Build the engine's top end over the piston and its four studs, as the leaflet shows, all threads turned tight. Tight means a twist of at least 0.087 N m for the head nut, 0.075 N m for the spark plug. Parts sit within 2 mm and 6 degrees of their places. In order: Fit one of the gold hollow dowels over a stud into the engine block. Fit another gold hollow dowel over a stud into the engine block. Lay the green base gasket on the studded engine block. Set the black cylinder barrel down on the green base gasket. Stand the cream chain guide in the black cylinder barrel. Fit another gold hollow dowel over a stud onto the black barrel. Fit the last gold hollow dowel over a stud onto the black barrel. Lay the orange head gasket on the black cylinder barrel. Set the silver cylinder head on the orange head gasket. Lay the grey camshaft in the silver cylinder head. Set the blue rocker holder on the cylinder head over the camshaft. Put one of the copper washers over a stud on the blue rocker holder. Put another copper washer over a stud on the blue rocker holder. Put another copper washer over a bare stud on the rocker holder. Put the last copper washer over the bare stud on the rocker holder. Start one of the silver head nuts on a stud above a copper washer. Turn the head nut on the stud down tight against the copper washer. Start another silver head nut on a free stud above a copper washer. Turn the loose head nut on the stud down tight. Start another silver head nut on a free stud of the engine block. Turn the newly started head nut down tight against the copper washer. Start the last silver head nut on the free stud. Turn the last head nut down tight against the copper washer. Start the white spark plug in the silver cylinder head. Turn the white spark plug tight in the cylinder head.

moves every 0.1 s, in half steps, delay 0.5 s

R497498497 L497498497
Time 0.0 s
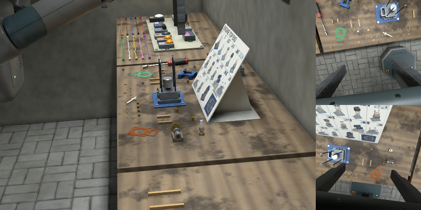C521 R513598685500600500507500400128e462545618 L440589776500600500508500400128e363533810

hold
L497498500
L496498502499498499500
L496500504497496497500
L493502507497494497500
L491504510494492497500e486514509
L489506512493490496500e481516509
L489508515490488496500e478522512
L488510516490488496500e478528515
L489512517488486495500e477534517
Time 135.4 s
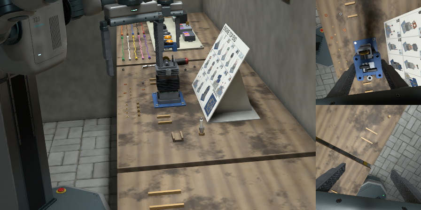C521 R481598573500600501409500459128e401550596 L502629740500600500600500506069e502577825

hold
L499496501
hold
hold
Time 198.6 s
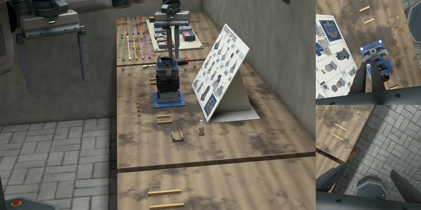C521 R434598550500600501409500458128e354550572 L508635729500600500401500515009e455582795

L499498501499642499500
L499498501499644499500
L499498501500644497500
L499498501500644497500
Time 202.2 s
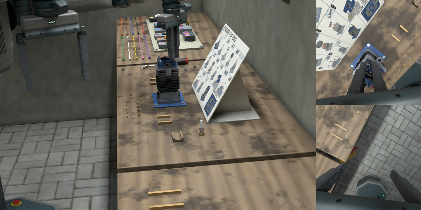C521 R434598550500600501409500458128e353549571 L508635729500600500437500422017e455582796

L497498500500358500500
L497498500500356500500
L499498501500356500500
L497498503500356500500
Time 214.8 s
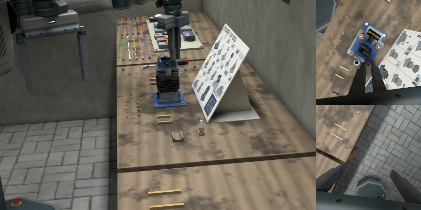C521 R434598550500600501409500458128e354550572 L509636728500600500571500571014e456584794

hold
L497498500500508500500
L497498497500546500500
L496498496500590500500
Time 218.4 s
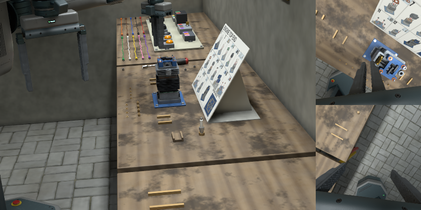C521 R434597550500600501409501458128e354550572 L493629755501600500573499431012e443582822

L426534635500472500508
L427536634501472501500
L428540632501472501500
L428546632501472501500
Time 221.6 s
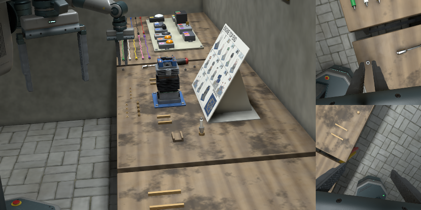C521 R434598550500600501409500458128e354551572 L447674847500600500600500499020e367589872

hold
L499500499
hold
L499498499500500500480
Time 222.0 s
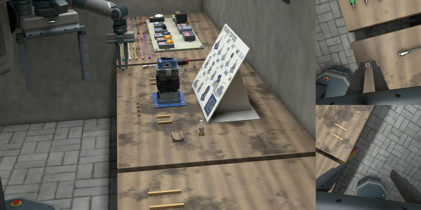C521 R434598550500600501409500458128e354551572 L446679848500600500600500499020e368589872

hold
hold
hold
hold
hold
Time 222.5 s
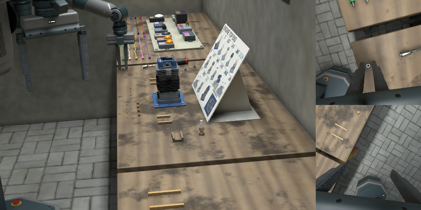C521 R434598550500600501409500458128e354551572 L446680848500600500600500499020e368589872

L500472494501484499500
L505446483501464499500e500504500
L518416457500434500500e516506501
L529402429500412500500e542508495
L540402406500398500500
L547410394500392500500
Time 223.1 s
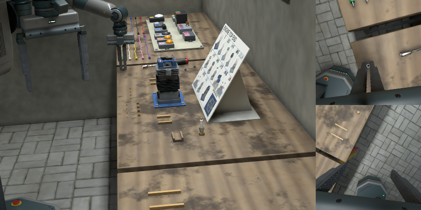C521 R434598550500600501409500458128e354551572 L446680848500600500600500499009e368589872

L550420386500392500500
L551428382500392500500
L551434379500392500500
L552438377499390499500
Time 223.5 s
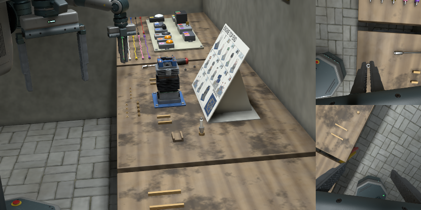C521 R434597550500600501409500458128e354551572 L449669842500600500596500529009e370590872

L554440376499390499500
L555442371499388499500
L558444368500386500500
L559448364500384500500e629486415
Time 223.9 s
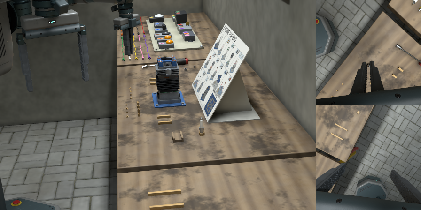C521 R434598550500600501409500458128e354551572 L458654821500600501555499584009e385589868

L560450360500382500500e626478406
L560452357499380499500
L563454357499380499500
L563458357499380499500
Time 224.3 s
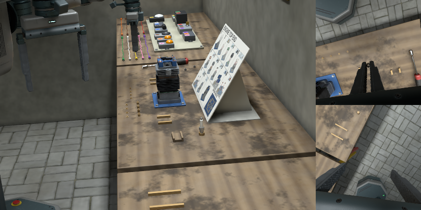C521 R434598550500600501409500458128e354550572 L467644800500600500494500600009e404588860

L561464358500384500500
L556474367501392499500e588474380
L550482383501404499500
L540494406500422497500
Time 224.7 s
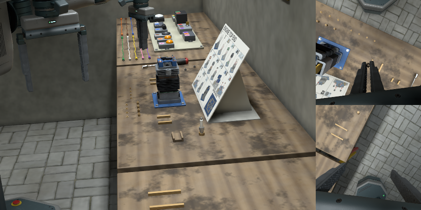C521 R434598550500600501409500458128e354550572 L478636777499600500433499574009e424586845

L528502431499440499500
L516510458499460499500
L509510478499476499500
L502508491
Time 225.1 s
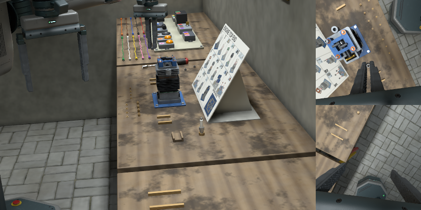C521 R434598550500600501409500458128e354550572 L488631753499600500402499518009e441582826

hold
hold
hold
hold
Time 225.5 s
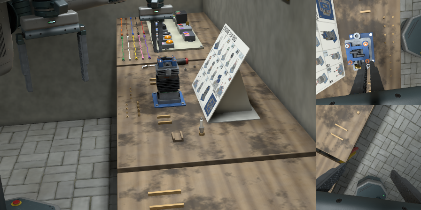C521 R434598550500600501409500458128e354550572 L492631742499600500401500486009e448580814

hold
hold
L499498501
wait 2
L497502503
L497506503
L497508503
L499508501
L499508501
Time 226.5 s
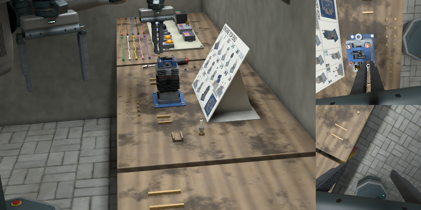C521 R434598550500600501409500458128e354550572 L493633741500600500402500482009e448580813

L499508499
L497508500
hold
hold
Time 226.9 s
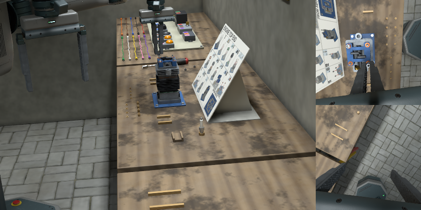C521 R434598550500600501409500458128e354550572 L493634742500600500402500482009e448581813

L499500501500546500500
L499500501500592500500
L499500501500628500500
L499500501500640500500e504502493
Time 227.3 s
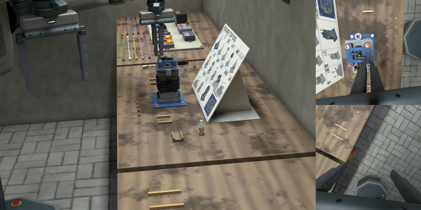C521 R434598550500600501409501458128e354550572 L493635742500600500402500482009e448582813

L499500501501644499500
L499500501501646499500
L497500500501644499500
L497500500500644500500
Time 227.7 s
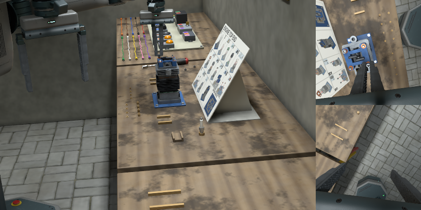C521 R434598550500600501409500458128e354550572 L493635742500600500401500511009e448582813

L497500500500644500500e504502493
L497500500500644500500
L496500502500644500500
L496500502500644500500
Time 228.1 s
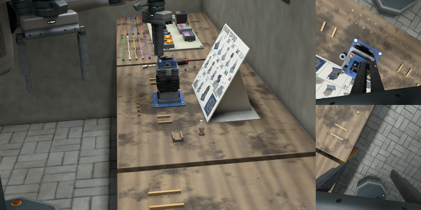C521 R434598550500600501409500458128e354550572 L493635741500600500441500581009e448582813

L496500502500644500500
L497500503500644500500e504500493
L497500503500646500500
L497500503500646500500
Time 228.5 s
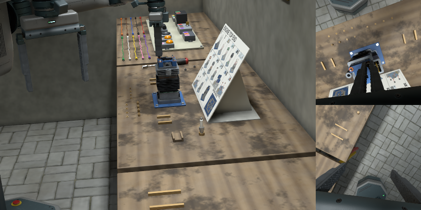C521 R434598550500600501409500458128e354550572 L493635741500600500520500598009e449583813

L497500503500644500500
L497500503500644500500
L497500503501644499500
L497500503501644499500e503498494
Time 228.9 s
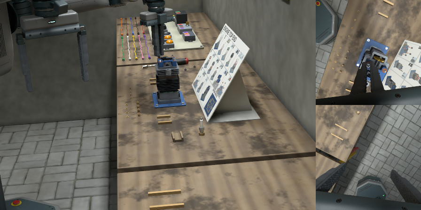C521 R434598550500600501409500458128e354550572 L493635741500600500586500551009e449584813

L497500503501644499500
L497500503500644500500
L499500504500644500500
L499500504500644500500
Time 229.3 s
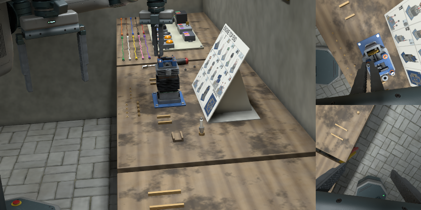C521 R434598550500600501409501458128e354550572 L493635741500600500596500471009e449584813

L499500504501644499500
L499500504501644499500e504498493
L500500503501642499500
L500500503500612500500
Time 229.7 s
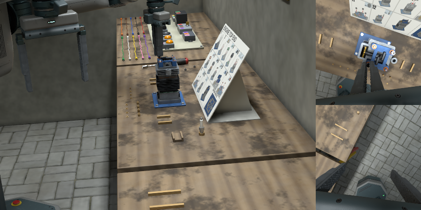C521 R434598550500600501409501458128e354551572 L493635741500600500543500410009e449584813

L499500501500566500500
hold
hold
hold
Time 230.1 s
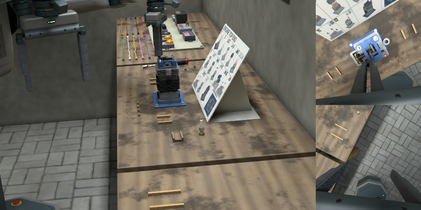C521 R434598550500600501409501458128e354551572 L493635741500600500462500408009e449585813

hold
L499500501500500500510
L499500501500500500508
hold
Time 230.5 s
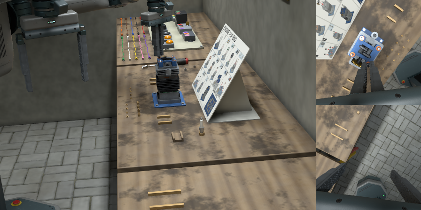C521 R434598550500600501409501458128e354551572 L493635742500600500430499429009e449585813

hold
L497496500501486499500
L497494500501446499500
L497492500500402500500
L499494499500372500500
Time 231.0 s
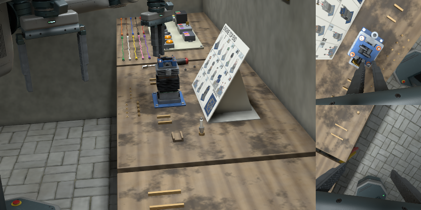C521 R434598550500600501409500458128e354551572 L493635742499600500429499429019e449585813

L499496499500360500500
L497498500500358500500e504494493
L497498500500356500500
L499496501500356500500
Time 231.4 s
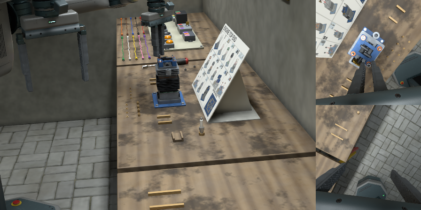C521 R434598550500600501409500458128e354551572 L493635742500600500436500423017e449585813

L497498500500356500500
L499498501500356500500
L497498500500356500500
L497498500500356500500e500498500
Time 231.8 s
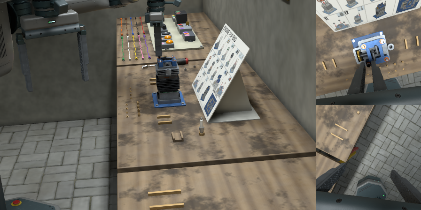C521 R434598550500600501409500458128e354551572 L493635741500600500507500400017e449585812

L497498500500356500500
L497498500501356499500
L497500500501356499500
L497498500501356499500e501496496
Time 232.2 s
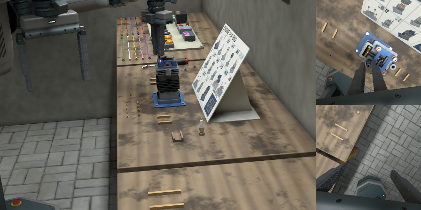C521 R434598550500600501409500458128e354550572 L493635742500600500571500430017e449584813

L499498501499356499500
L499498501499356499500
L499498501500356500500
L497498500500356500500
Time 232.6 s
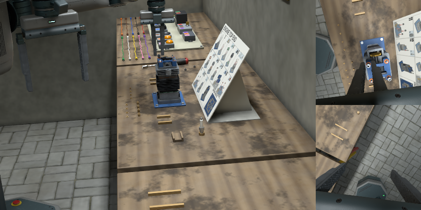C521 R434598550500600501409500458128e353550571 L493635742499600500599500516017e449584813

L497498500500356500500e503494494
L497498500500356500500
L497498500500356500500
L497498500500356500500
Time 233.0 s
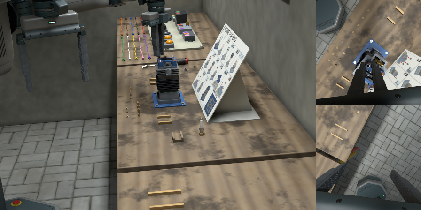C521 R434598550500600501409500458128e354550572 L493635742500600500555500584017e448583813

L497498500500356500500
L497498500500364500500
L497498500500402500500
L497498500500446500500e503494494
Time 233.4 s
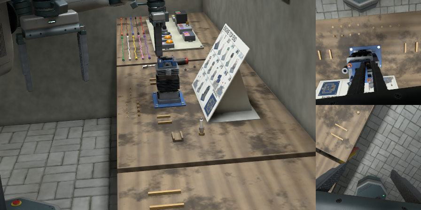C521 R434598550500600501409500458128e354550572 L493635742500600500475500597017e448582813

hold
hold
hold
hold
